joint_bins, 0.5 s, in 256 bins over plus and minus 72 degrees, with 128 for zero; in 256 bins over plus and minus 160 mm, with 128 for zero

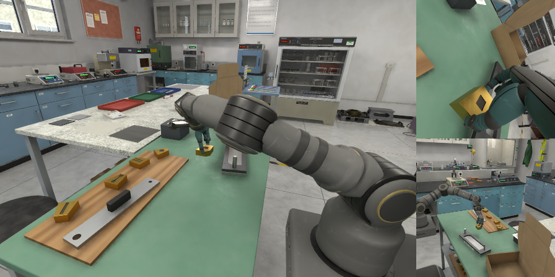R joints -20 64 -73 79 25 58 45, 482 -284 885, -21 -1 -98, 3 -100 1, 34, tips 14 7 105, 14 69 105, 5 38 53. Torso joints 480. Base. Camera 249 396 1224, 29 -88 -39, -95 -32 2

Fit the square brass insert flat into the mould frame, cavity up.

140 135 126 112 129 155 155 58 128 128 128 128 128 128 128 128 128 128 128 128 128
